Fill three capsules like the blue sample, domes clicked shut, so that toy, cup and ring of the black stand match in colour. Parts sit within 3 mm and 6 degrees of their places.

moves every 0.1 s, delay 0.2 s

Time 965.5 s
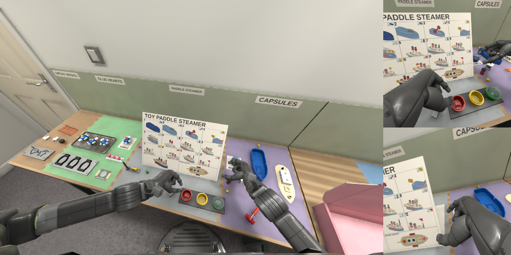C546 R539645324437565542555500583040t515509625i515584625m506543575r490540566l479539560e596621215 L484648306558581489482500402003t515466624i516440626m506456574r491460566l478461559e377602261 E499546

L516494507
L524494510
L530494512
L533497514
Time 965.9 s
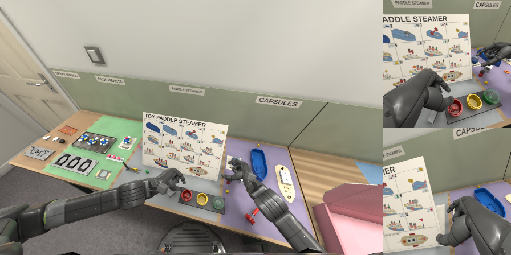C546 R539645324437565542555500583040t515509625i515584625m506543575r490540566l479539560e596621215 L489647307558581489482500402003t515466624i516440626m506456574r491460566l478461560e380604265 E499546

L535500515
L531503513e530514520
L526505510
L519506507
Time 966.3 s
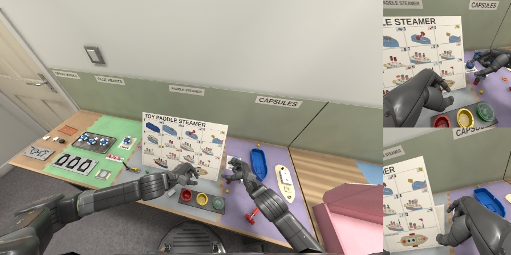C546 R539645324437565542555500583040t515509625i515584625m506543575r490540566l479539560e596621215 L502646312558581489482500402003t515466624i516440626m506456574r491460566l478461560e393613273 E499546

L513504506
L506502503
hold
hold
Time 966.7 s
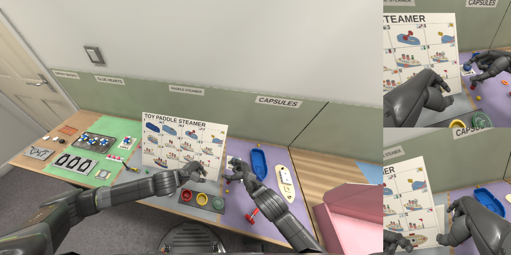C546 R539645324437565542555500583040t515509625i515584625m506543575r490540566l479539560e596621215 L512648316558581489482500402003t515466624i516440626m506456574r491460566l478461560e402616278 E499546

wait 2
B500500499
B500498493
B500496481
B501493468
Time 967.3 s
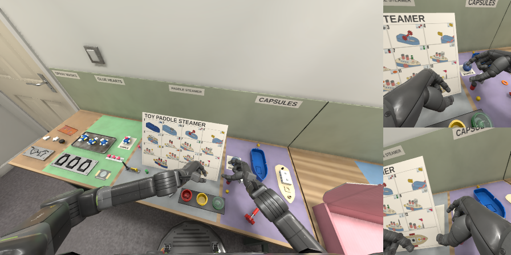C546 R539645324437565542555500583040t515509625i515584625m506543575r490540566l479539560e596621215 L512648316558581489482500402003t515466624i516440626m506456574r491460566l478461560e402617278 E499546

B501490457
B501488447
B501486439
B501484431
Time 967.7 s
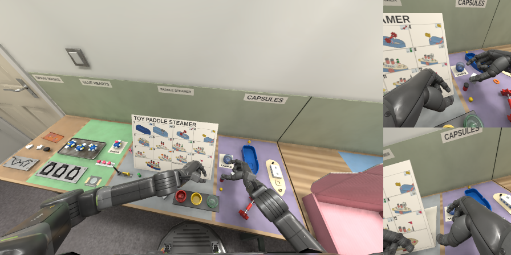C546 R540645324437565542555500583040t515509625i515584625m506543575r490540566l479539560e597621215 L512648316558581489482500402003t515466624i516440626m506456574r491460566l478461560e403617278 E499546

B500483427
B500483426
B500483425
B501484426
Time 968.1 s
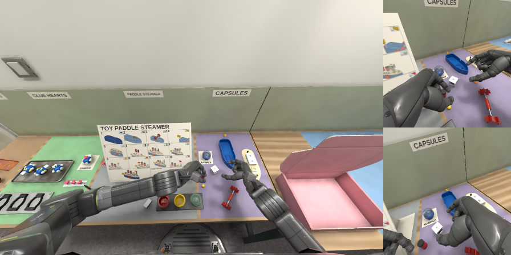C546 R539645324437565542555500583040t515509625i515584625m506543575r490540566l479539560e597621212 L512648315558581489482500402003t515466624i516440626m506456574r491460566l478461560e404617280 E499546

B501485433
B501486439
B500488447
B500490457
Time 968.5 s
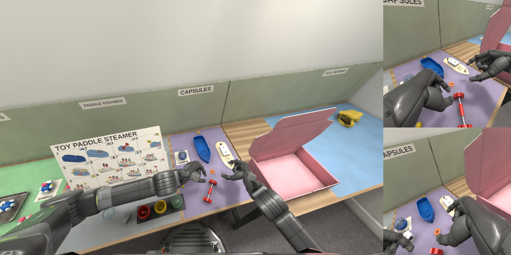C546 R539645324437565542555500583040t515509625i515584625m506543575r490540566l479539560e596621215 L511648316558581489482500402003t515466624i516440626m506456574r491460566l478461560e402617278 E499546

B500493468
B501496480
hold
hold
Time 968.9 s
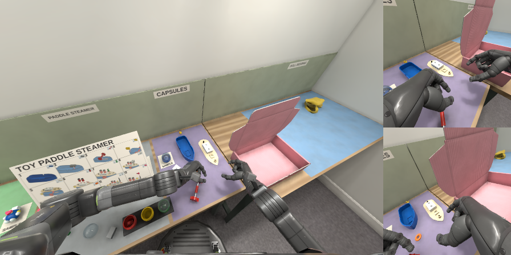C546 R539645324436565542555500583040t515509625i515584625m506543575r490540566l479539560e596621215 L511648316558581489482500402003t515466624i516440626m506456574r491460566l478461560e402617278 E499546

hold
hold
hold
E503500
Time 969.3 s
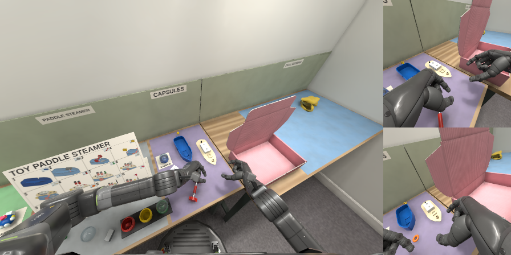C546 R539645324437565542555500583040t515509625i515584625m506543575r490540566l479539560e596621215 L512648316558581489482500402003t515466624i516440626m506456574r491460566l478461560e402617278 E499546

E520502
E550505
E583508
E610510
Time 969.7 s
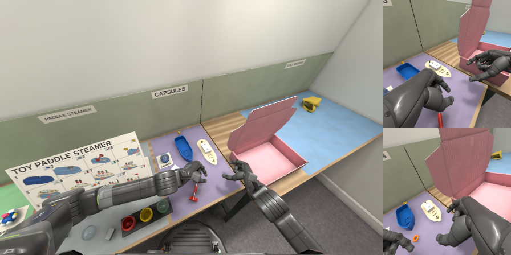C546 R541645323438565543557500582040t515509625i515584625m506543575r490540566l479539560e596621213 L513648315557581488480500402003t515466624i516440626m506456574r491460566l478461560e403617280 E501546

E621511
E617510
E596509
E562506
